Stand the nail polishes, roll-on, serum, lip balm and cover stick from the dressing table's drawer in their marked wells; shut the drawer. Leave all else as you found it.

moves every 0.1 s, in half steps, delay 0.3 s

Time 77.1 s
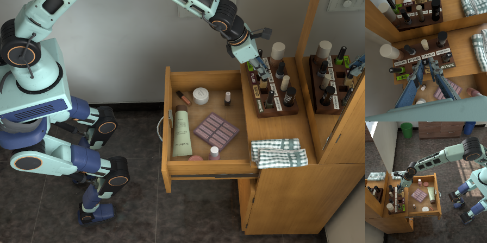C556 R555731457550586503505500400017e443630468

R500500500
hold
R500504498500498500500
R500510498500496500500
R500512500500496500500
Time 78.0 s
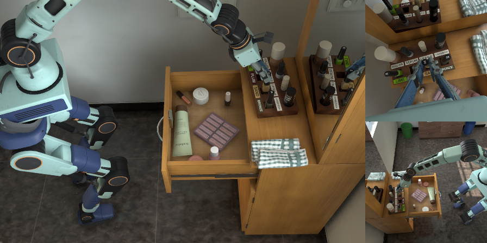C556 R556734456551586502505500400017e444631467

R500510498
R500512498500500500500
R500512498
R500512500
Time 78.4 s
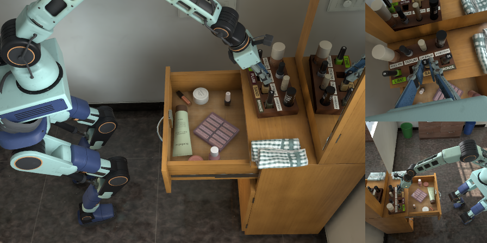C556 R556736456551586503505500400017e445632467

R500510500
R500508500
hold
hold
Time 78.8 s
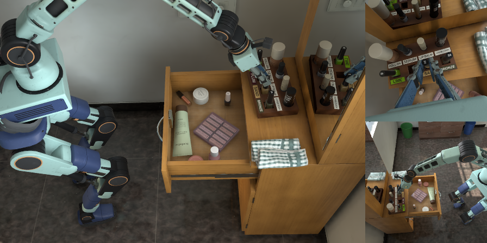C556 R556739456551586503505500400017e446633466

R500502500500500500513
R500500500
hold
hold
hold
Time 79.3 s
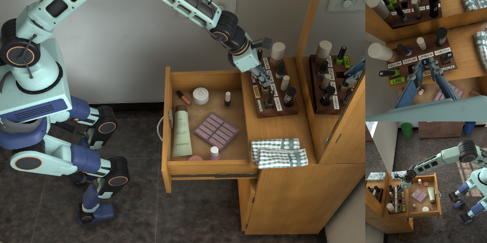C556 R556739455551586503505501400020e446633466

hold
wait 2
R484488499
R463480500
R437486510
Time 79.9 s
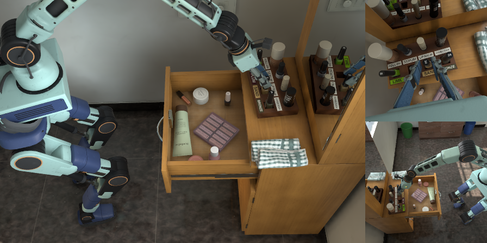C556 R556739456551586503505500400030e446633466

R417508522
R413536533500498502500
R421558540
R428574538
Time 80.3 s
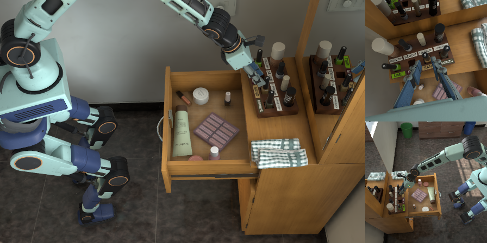C556 R548736456552586503505501400030e441626466

R434580537498498502500
R439584532
R449578529e531530465
R462560523e525528474
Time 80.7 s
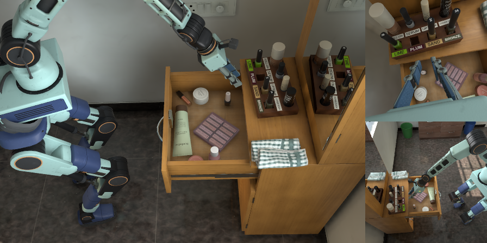C556 R531747464552586504506501400030e437622463

R477538515e517520484
R489518506e509510492
Re503504497
hold
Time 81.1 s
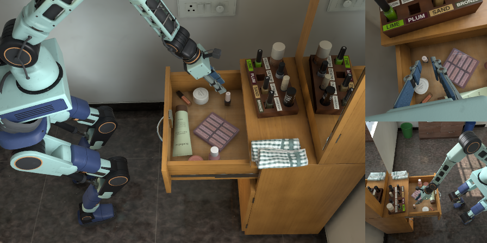C556 R520763470551586503506500400030e443627457

hold
R511520502
R522540506
R528552506500498498500
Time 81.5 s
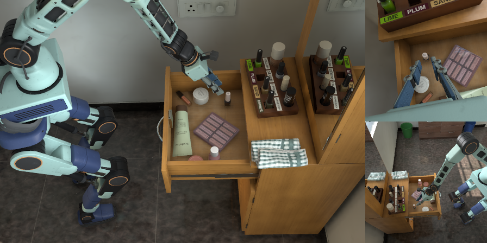C556 R519766471551586503507500400030e444629456

R530552506e533550501
R525542503e526542505
R517530502
R508514500
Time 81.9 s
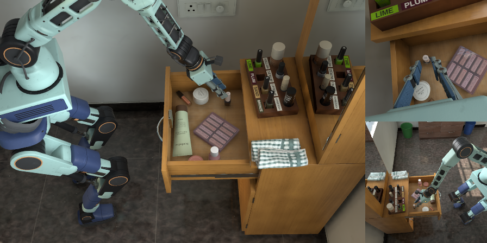C556 R523774472551586504507500400030e449635455

hold
hold
R500500498500500500480
hold
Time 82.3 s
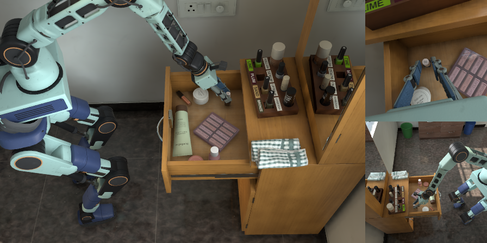C556 R527780473552586504507500400030e453642456

R500500500
hold
hold
hold
